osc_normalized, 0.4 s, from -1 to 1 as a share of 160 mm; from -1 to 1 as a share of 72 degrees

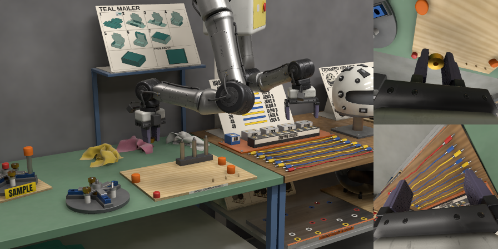R -253 0 222, -4 -4 -100, 96 26 -5, 94. L 241 289 178, 0 -1 -100, -58 -81 1, 26. Base. Camera -420 1914 672, 30 -92 -25, -95 -30 -2

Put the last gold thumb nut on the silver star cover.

[0.000, 0.000, 0.000, 0.000, 0.000, 0.000, -1.00, 0.263, 0.648, -0.193, 0.003, 0.000, 0.290, 1.00, 0.000, 0.000, 0.000]
